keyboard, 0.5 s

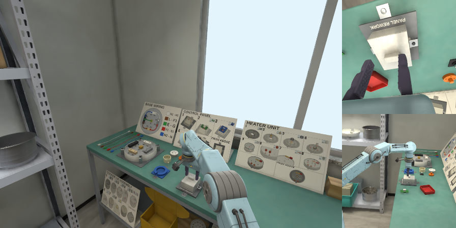R 88 542 667, 0 100 0, -82 0 57, 46. Base. Camera 1474, 0 31 95, 100 0 0

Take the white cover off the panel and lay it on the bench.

> d5 f18 w7
